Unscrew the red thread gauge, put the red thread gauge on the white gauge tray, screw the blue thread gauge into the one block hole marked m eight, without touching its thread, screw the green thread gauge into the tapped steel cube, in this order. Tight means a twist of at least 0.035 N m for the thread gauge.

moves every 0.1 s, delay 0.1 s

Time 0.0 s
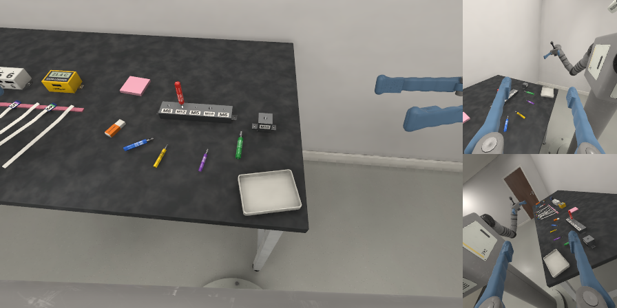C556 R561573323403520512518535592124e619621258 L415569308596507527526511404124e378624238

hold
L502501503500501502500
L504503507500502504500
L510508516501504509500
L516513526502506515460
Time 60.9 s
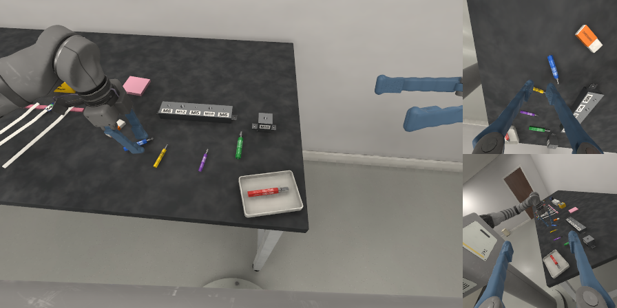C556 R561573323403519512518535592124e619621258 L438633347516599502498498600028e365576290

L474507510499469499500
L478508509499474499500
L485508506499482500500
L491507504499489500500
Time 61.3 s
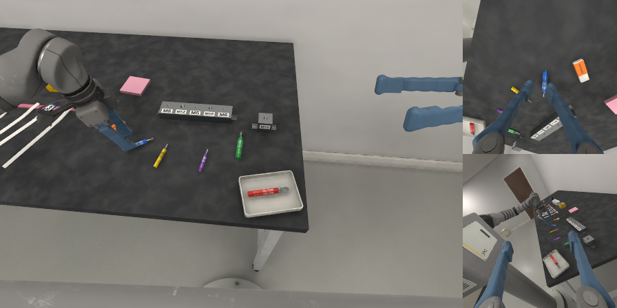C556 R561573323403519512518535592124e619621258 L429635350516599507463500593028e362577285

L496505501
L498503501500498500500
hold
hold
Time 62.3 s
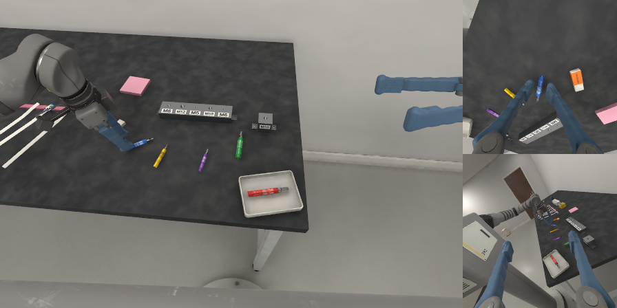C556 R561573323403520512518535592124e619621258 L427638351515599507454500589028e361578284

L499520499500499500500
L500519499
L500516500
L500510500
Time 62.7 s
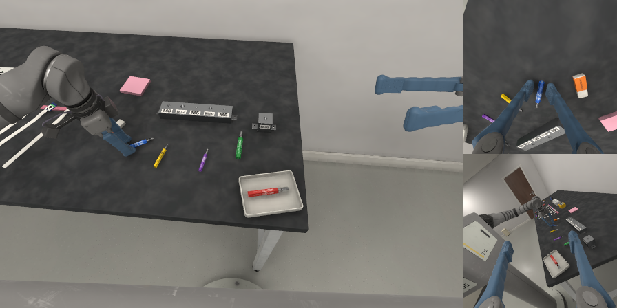C556 R561573323403520512518535592124e619621258 L427643351515599508454500589028e362580283

L500507500
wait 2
L500503500500500500490
L500503500500500500490
L500503500500500500490
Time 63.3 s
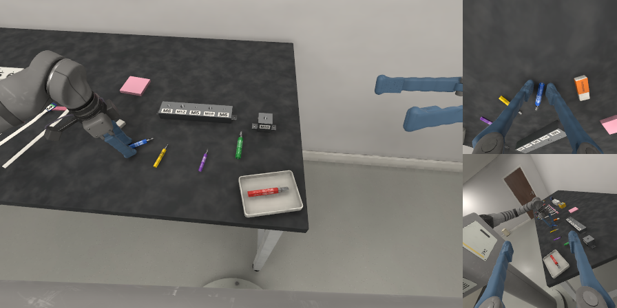C556 R561573323403520512518535592124e619621258 L427645351515599508453500588028e362581283

hold
L500503500500500500491
L500503500500500500491
L500503500500500500491
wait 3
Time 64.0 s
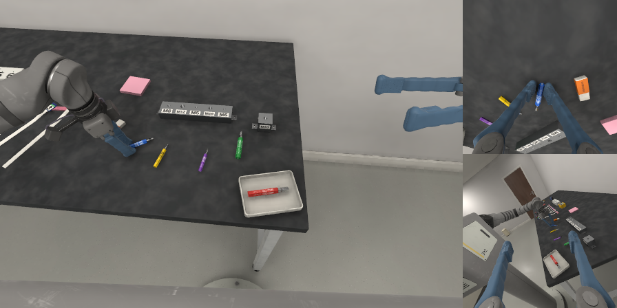C556 R561573323403520512518535592124e619621258 L427645351515599508453500588018e362581283

L500503500500500500492
L500502500500500500495
L500502500500500500495
L500502500500501499495
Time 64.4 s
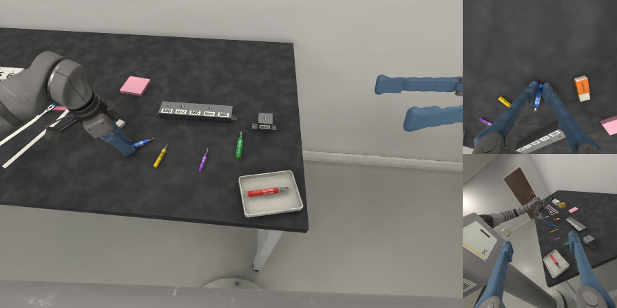C556 R561573323403520512518535592124e619621258 L427645351515599508453500588009e362581283

hold
hold
L500502500500500500500
hold
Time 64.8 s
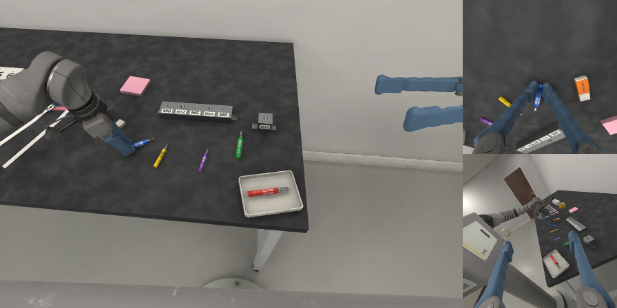C556 R561573323403520512518535592124e619621258 L427645351515599508454500589009e362581283

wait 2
L500499500
L500496500
L501491500501501500500
L501485501502503501500
L503482503504508501500
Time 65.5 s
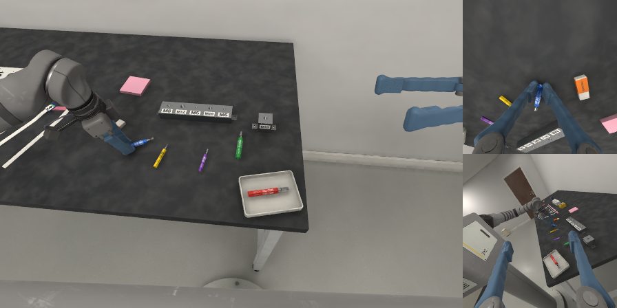C556 R561573323403520512518535592124e619621258 L427644351515599508454500589009e362581283

L504482506507513502500
L507484509511520503500
L509486511514525505500
L510488513516529506500
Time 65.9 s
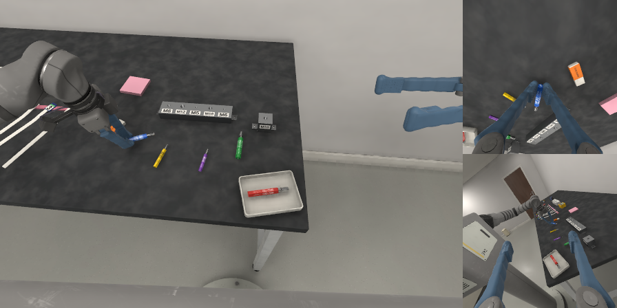C556 R561573323403520512518535592124e619621258 L428638353514598514469491595009e361579283

L511489514517530506500
L511489515518530506500
L511489515518530506500
L511489515519530507500
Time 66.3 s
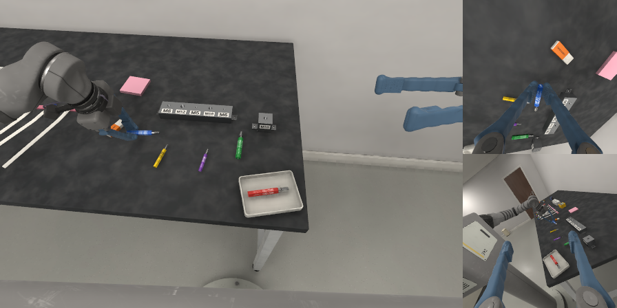C556 R561573323403520512518535592124e619621258 L432635357514595527502472596009e361577283

L511489515519530507500
L512489516520530508500
L512488516520529508500
L512488517521529508500
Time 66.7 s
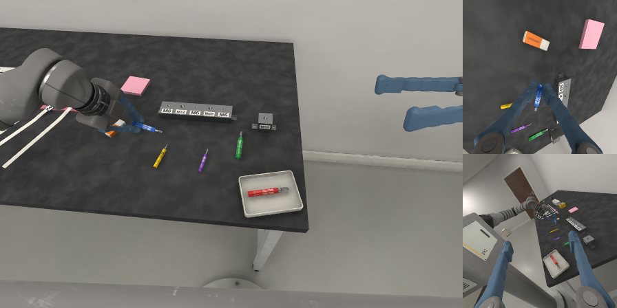C556 R561573323403520512518535592124e619621258 L435631362518589541535455582009e360577282

L512488517521528508500
L512488517521528509500e495496492
L512488517522527509500e495496493
L512488518523527510500
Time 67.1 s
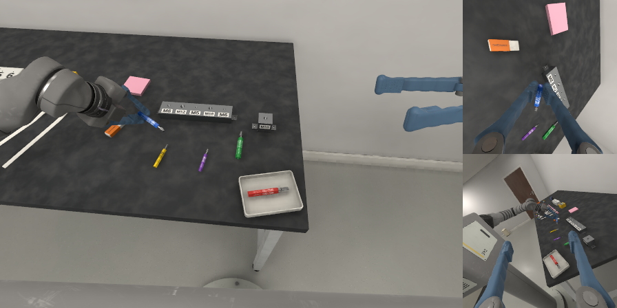C556 R561573323403520512518535592124e619621258 L439628368525580554562444555009e358576279

L511488518523526510500
L511489517524525510500
L510489517524525510500
L510489517525524510500
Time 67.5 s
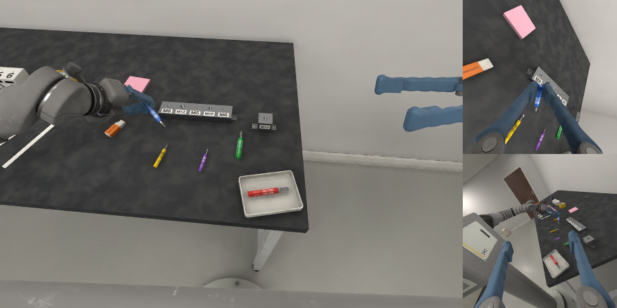C556 R561573323403520512518535592124e619621258 L443624373534568565580443519009e357576277

L510488518526524509500
L510489517526523509500
L510489517527523510500
L509489516527522510500
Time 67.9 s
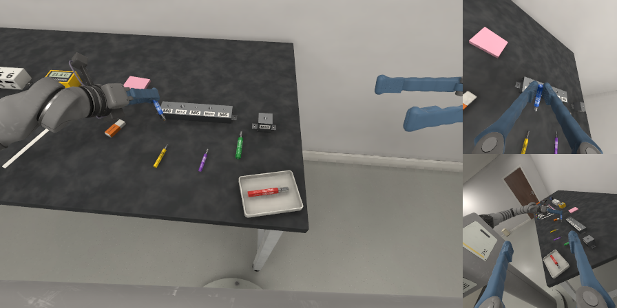C556 R561573323403520512518535592124e619621258 L446620379545553571586452482009e357576275

L509490516528521510500
L508491515528521509500
L508491515528521509500
L507492514527520509500
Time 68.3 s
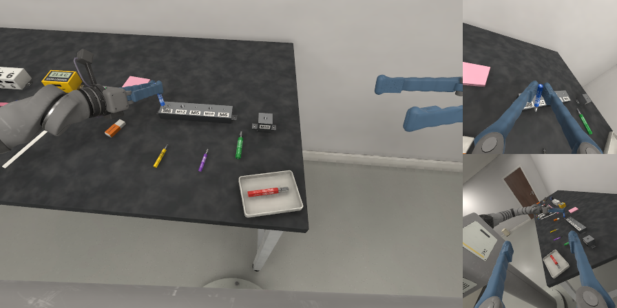C556 R561573323403520512518535592124e619621258 L449617384558537573582472450009e357577275

L506494513525518508500
L505499510521514506500
L504504507516510504500
L502507504510506503500
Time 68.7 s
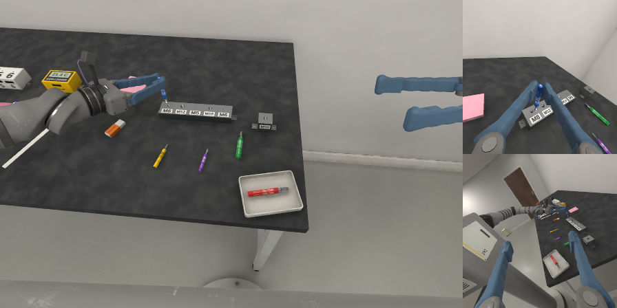C556 R561573323403520512518535592124e619621258 L451616388569524569571495430009e358574280

L501506503
L501505501
hold
hold
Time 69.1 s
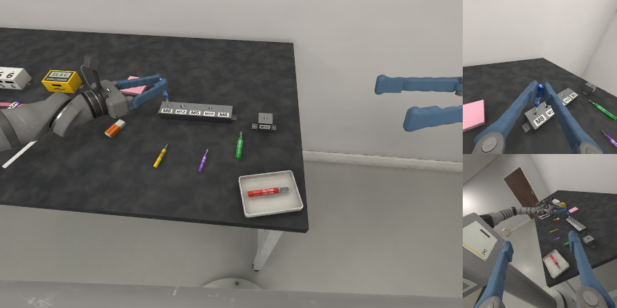C556 R561573323403520512518535592124e619621258 L451618389571521567569501427009e359575282

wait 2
L500502500
L500505500
L500507500
L500508501
